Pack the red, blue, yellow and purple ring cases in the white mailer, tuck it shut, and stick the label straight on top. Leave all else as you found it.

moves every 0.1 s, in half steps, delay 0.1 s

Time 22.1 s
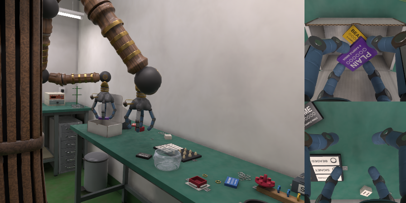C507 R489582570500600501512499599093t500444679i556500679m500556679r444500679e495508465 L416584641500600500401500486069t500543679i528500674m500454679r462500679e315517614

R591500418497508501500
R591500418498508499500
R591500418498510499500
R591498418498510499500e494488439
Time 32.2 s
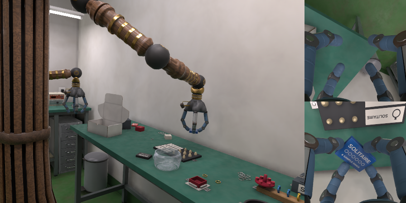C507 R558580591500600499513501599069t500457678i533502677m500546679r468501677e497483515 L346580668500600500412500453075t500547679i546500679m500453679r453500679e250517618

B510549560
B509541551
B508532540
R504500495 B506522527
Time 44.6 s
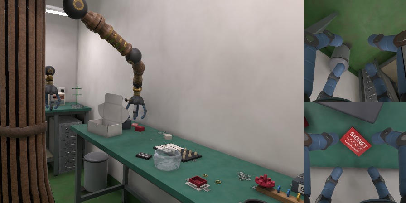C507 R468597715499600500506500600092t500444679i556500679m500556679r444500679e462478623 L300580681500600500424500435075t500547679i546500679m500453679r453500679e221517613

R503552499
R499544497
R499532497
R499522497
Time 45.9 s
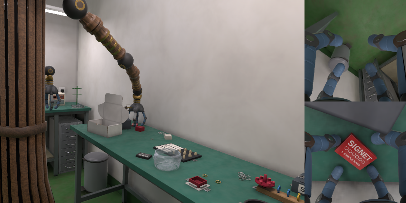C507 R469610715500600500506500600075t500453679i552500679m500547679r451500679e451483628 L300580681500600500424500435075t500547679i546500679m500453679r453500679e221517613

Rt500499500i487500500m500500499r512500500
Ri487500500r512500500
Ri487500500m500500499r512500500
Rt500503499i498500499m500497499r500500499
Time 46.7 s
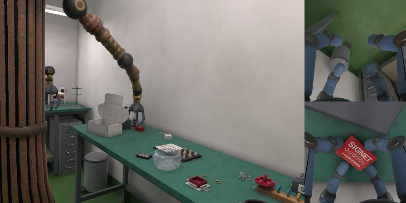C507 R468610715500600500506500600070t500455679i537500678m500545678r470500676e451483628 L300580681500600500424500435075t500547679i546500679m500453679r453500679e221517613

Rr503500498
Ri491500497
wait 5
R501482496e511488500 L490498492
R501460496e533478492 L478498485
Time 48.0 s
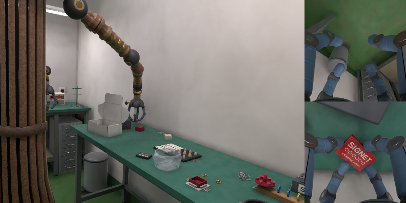C507 R469595715501600501506499600069t500455678i536500678m499544678r470500676e467474620 L291580675500600501424500435075t500547679i546500679m500453679r453500679e210511606

R501424498 L459500473
R500450500 L473500483
R500476500 L487500490
R500490500
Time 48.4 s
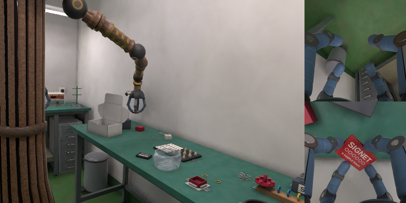C507 R469580714501600501506499600069t500455678i536500678m499544678r470500676e472468618 L283580670500600501424500435075t500547679i546500679m500453679r453500679e204507601

hold
hold
Rt500509497i494499498m503487496
B500499494
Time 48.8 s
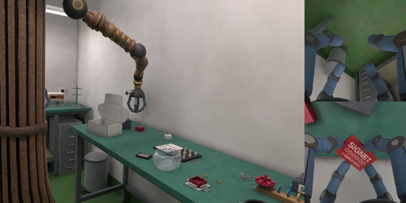C507 R469580715500600500506500600069t500455678i536500678m499544678r470500676e472468618 L283580670500600500424500435075t500547679i546500679m500453679r453500679e204507601

B499496483
B499493471
B498491460
B497488450
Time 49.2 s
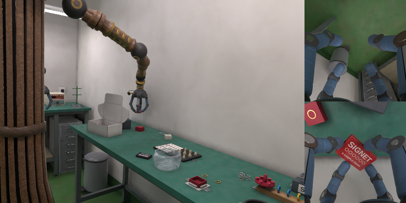C507 R480580704501600500512500599069t500455678i537500678m501544678r471500676e479468605 L292580671500600500420500440075t500547679i546500679m500453679r453500679e210507610

B496486441
B496484435
L499498497 B496483429
Ri493501497 B496483426
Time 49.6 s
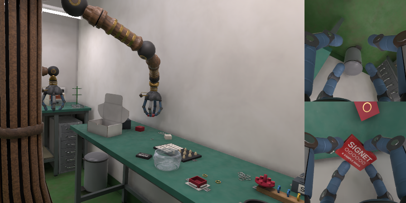C507 R511580669500600500531500595069t500455678i537500678m501544678r471500676e491468570 L320580672500600500410500457075t500547679i546500679m500453679r453500679e229507627

B495483424
B495483424
B496483427
B496484432
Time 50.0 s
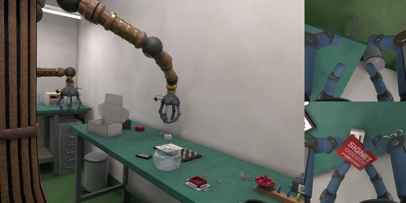C507 R538580619500600500552500586069t500455678i537500678m501544678r471500676e496468527 L353580666500600500402500479075t500547679i546500679m500453679r453500679e254507644

B496485438
B497487445
B498490455
B498492465
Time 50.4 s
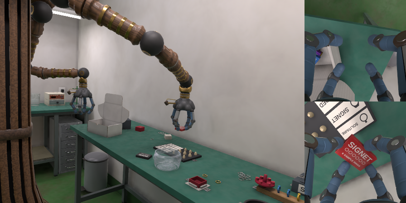C507 R551580575500600500566500575069t500455678i537500678m501544678r471500676e493468495 L377580655500600500400500497075t500547679i546500679m500453679r453500679e275507651

B499495477
B499498489
hold
hold
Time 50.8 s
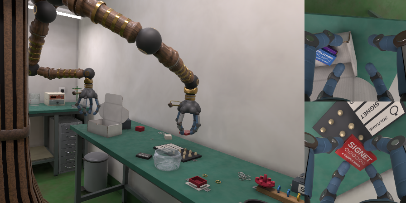C507 R553580561500600500571500571069t500455678i537500678m501544678r471500676e491468487 L385580651500600500400500503075t500547679i546500679m500453679r453500679e280507653

hold
hold
hold
R491498501500498500500 L490498504500498500500
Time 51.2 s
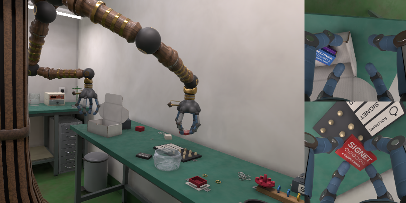C507 R553580562500600500571500571069t500455678i537500678m501544678r471500676e491468488 L384580652500600500400500502075t500547679i546500679m500453679r453500679e280507653

R481498505500496500500 L476496516500496500500
R460498514500494500500m501486495r502500500 L460494531500494500500
R439498523500490500500 L445494541500490500500
R414498532500484500500e496504488 L430494552500488500500e445466493
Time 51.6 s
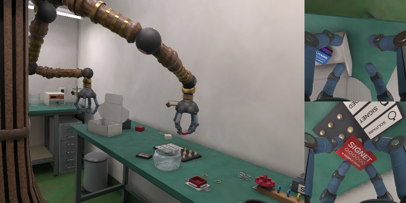C507 R547580564500600500568500573069t500455678i536500678m500544678r471500676e490469485 L378579657500600500400500499075t500547679i546500679m500453679r453500679e272503652

R396498540500480500500e497504492 L423492558500486500500e440460493
R386498543500478500500e496506499 L428492555500488500500
R385500545499478502500e497508507 L440494547500490500500
R385500545499478502500e497510514 L457496532500492500500
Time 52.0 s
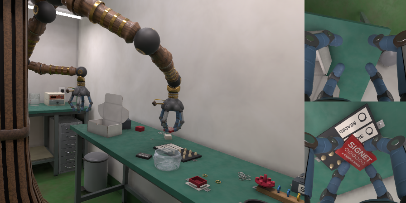C507 R524580574501600500556499583069t500455678i536500678m500544678r471500676e490470483 L363578669500600500401500489075t500547679i546500679m500453679r453500679e260495649

R385502545499478502500e496512520 L473496519
R385500545501478503500e498510527 L487496510502498501500
R383500544501476503500e497512533
R385500545500476500500e495514539
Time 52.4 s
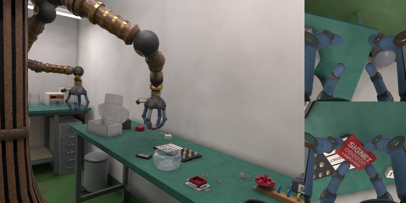C507 R499580584501600500541500591069t500455678i536500678m500544678r471500676e489472488 L358577673500600500401500486075t500547679i546500679m500453679r453500679e257493649

R383500544500478500500e494516547
R385498545499478502500e493514551
R386498543501478503500e490516556
R386500543501478503500e488516562
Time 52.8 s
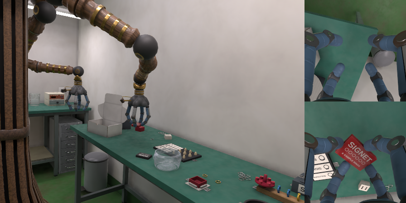C507 R474580595501600500524500597069t500455678i536500678m500544678r471500676e488475499 L358577673500600500401500486075t500547679i546500679m500453679r453500679e258493649

R385502545499478502500e485518569
R389500551500478500500e479518580
R393500558502478501500e474516587
R398500567502476501500e468514595
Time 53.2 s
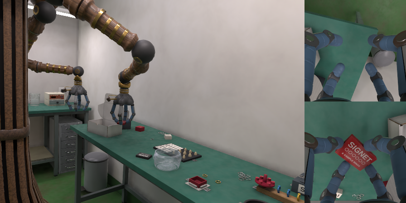C507 R449581607500600500507500600069t500455678i536500678m500544678r471500676e484479517 L358577673500600500401500486075t500547679i546500679m500453679r453500679e258493649

R404500574502476501500e464512602
R410502580502478501500e456508605
R415504583502480501500e450506605
R426506582502488501500e444506596
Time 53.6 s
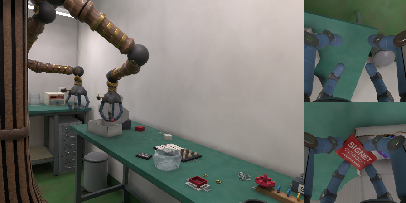C507 R429581625500600500490500599069t500455678i536500678m500544678r471500676e475481540 L358577673500600500401500486075t500547679i546500679m500453679r453500679e258493649

R438508579502496501500e442508585
R457508560e453506563
R472506538
R489500517 L500498496
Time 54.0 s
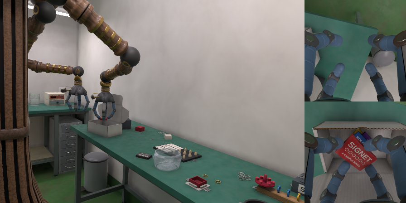C507 R416584640500600499486501599069t500455678i536500678m500544678r471500676e464482554 L358578674500600500401500486075t500547679i546500679m500453679r453500679e258493649

hold
R501498496
hold
hold
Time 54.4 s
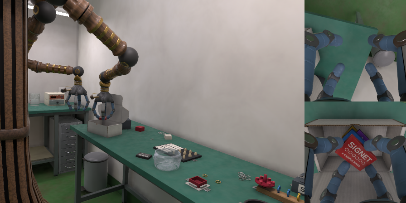C507 R416584642500600500486500599069t500455678i536500678m500544678r471500676e464482554 L358577673500600500401500486075t500547679i546500679m500453679r453500679e258493649

hold
L497498497
R501498496 L498498495
hold
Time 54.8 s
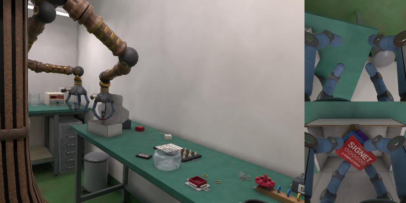C507 R416584642500600500486500599069t500455678i536500678m500544678r471500676e464482554 L358577673500600500401500486075t500547679i546500679m500453679r453500679e257493648

hold
R500498496
Ri493500498r503501498
R501506498
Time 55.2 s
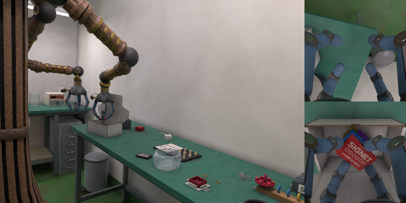C507 R416584642500600500486500599069t500455678i536500678m500544678r471500676e464482554 L358577673500600500401500486075t500547679i546500679m500453679r453500679e257493648

R502520501
R503534503
R505546504
R503546503
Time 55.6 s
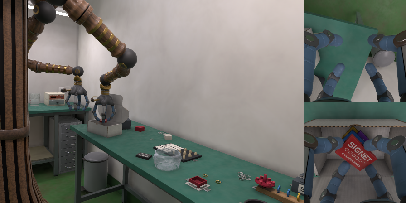C507 R417591643500600500486500599069t500455678i536500678m500544678r471500676e461485555 L358577673500600500401500486075t500547679i546500679m500453679r453500679e257493648

R502538501501500498500e480510512
R502528501e487504512
R501522498
R499514497
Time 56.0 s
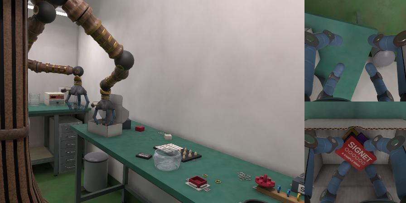C507 R417599643500600500486500599069t500455678i536500678m500544678r471500675e458487556 L358578673500600500401500486075t500547679i546500679m500453679r453500679e257493648

R501504498
hold
hold
hold
Rt500505499i496500499m501493498r501500500
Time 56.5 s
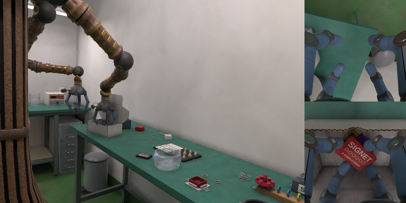C507 R417600643500600500486500599069t500455678i537500678m500544678r471500676e458488556 L358577673500600500401500486075t500547679i546500679m500453679r453500679e257493648

R499500497t500499500i499500500m500499500r501500500
Ri501500500m500501500r499500500
Rt500499500i502500500m500501500r498500500
Rt500498500i502500500m500502500r497500500
Ri502500500m500502500r497500500
hold
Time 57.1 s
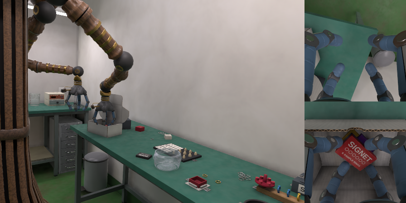C507 R417600644500600500486500599075t500452679i539500679m500547679r468500676e458488556 L358577673500600500401500486075t500547679i546500679m500453679r453500679e257493648

Ri505500500r494500501
Rt500501500i507500500m500499500r488500502
Rr488500502
Rr491500502
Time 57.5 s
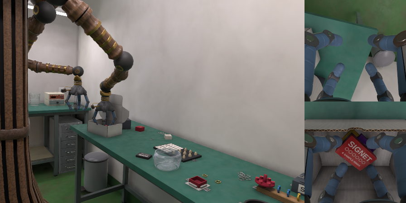C507 R417600644500600500486500599075t500452679i545500679m500547679r458500677e458488556 L358577673500600500401500486075t500547679i546500679m500453679r453500679e257493648

hold
R499494497
R500486496
R500474496r499500500
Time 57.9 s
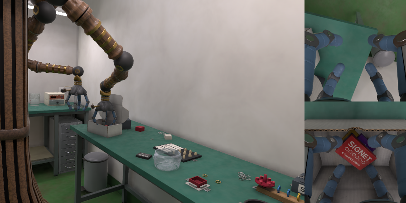C507 R417599643500600500486500599074t500453679i547500679m500547679r454500679e458488556 L358577673500600500401500486075t500547679i546500679m500453679r453500679e257493648

R498466495
R496464494
R494466493
R496476494
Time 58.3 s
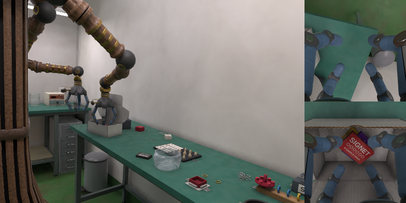C507 R417591643501600500486500599074t500453679i547500679m500547679r453500679e461485555 L358577673500600500401500486075t500547679i546500679m500453679r453500679e257493648

R498488495
R499496497
hold
hold
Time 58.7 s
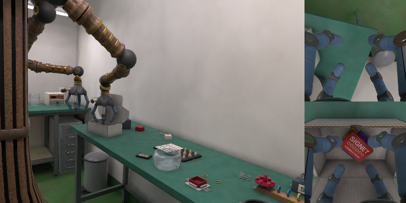C507 R417590642500600500486500599074t500453679i547500679m500547679r453500679e462485555 L358577673500600500401500486075t500547679i546500679m500453679r453500679e257493648

R500486485e512490496 L512498486504500495500
R506472468 L527500474512500492500
R528464447 L547504458520500487500
R550466429 L563504444527500481500
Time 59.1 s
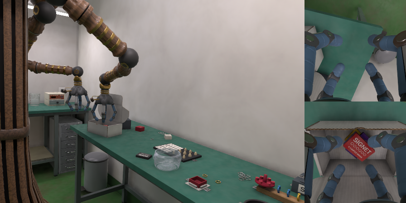C507 R419585636501600501486500599074t500453679i547500679m500547679r453500679e468483549 L364578669506599508401507487075t500547679i546500679m500453679r453500679e258496645

R572476421e558482424 L579502432533500477500e513532458
R586490418e556478419 L585500428536500474500e521536459
R594494421e551480415 L584498430535500473500e527540459
R595496424e545480415 L580496435534500475500e533542461
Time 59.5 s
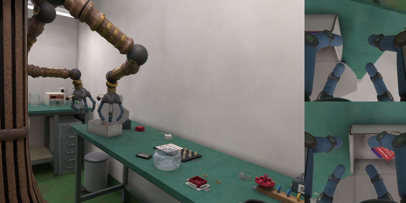C507 R437582619500600501486499599074t500453679i547500679m500547679r453500679e480479529 L383578655524591533405529491075t500547679i546500679m500453679r453500679e262504635

R600498432e539476423 L580494435534500475500e540542464
R606500445e531474433 L580494435534500475500e548542467
R613506470e522478457 L574492439531500476500e550542471
R616510497e512482486 L567492445528502479500e549538474
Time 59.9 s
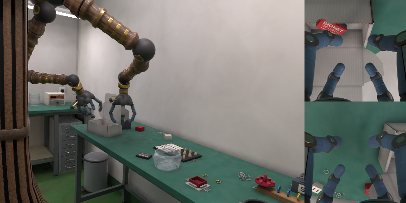C507 R460582608500600501486499599074t500453679i547500679m500547679r453500679e487474514 L400576642540574554412547500075t500547679i546500679m500453679r453500679e272513628

R603514528e502490522 L550496460521502485500e542528482
R585514556e492496553 L529498475513500490500e528518490
R566514578e481500579 L511498489505500493500
R551512589 L501498498
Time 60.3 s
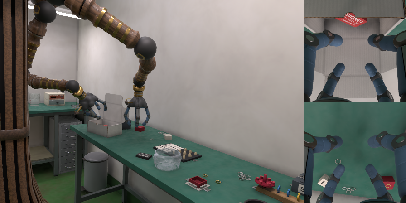C507 R481586618499600500486500599074t500453679i547500679m500547679r453500679e486473523 L409575635546564561416554506075t500547679i546500679m500453679r453500679e278518625

R542512588501500498500
R540512578
R528508559
R517506537
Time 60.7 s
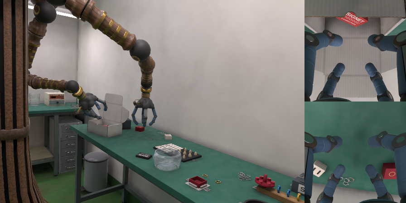C507 R490589635499600499486501599074t500453679i547500679m500547679r453500679e478474541 L408575636546564561416554506075t500547679i546500679m500453679r453500679e278518625

R507502516
hold
hold
R499498497
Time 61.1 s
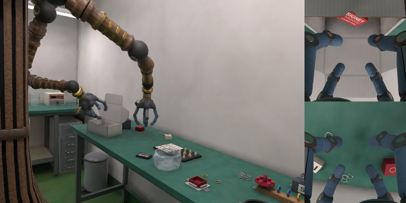C507 R491589637500600500486500599074t500453679i547500679m500547679r453500679e477474544 L409575636546564561416554506075t500547679i546500679m500453679r453500679e278517625

L501502498
L506516496502500501500
R496498500 L511530494
R484498507e494496515 L509534493
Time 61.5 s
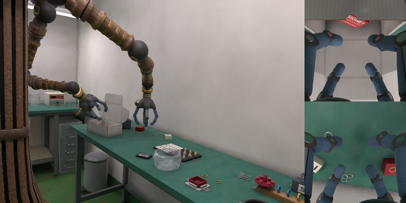C507 R491589638500600500486500599074t500453679i547500679m500547679r453500679e477474544 L410579635546564561416554506075t500547679i546500679m500453679r453500679e279519624

R471498514e489496522 L504534495
R458498518e487500521 L501532496
R451500515 L501528498
R459498490500504500500 L501516498
